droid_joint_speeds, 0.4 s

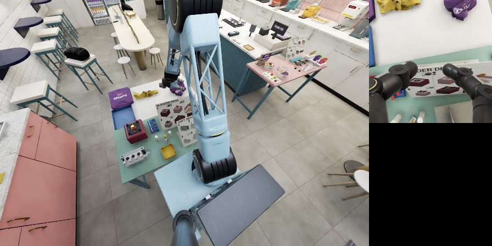R joints 13 32 3 117 22 -4 76, 776 -133 462, 55 -10 -83, -31 -95 -9, 38, tips 0 -32 176, 30 123 158, 0 29 178, -30 123 158. Torso joints 868. Base. Camera 0 168 1166, 47 -28 -84, -51 -86 0

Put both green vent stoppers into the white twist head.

[-0.59, 0.30, -0.50, -0.44, 0.14, 0.45, 0.11, 0.75, 0.000, 0.000, 0.000, 0.000, 0.000, 0.000, 0.000, 0.000, 0.000, 0.000, 0.000, 0.000, 0.000, 0.000, 0.000, 0.000]
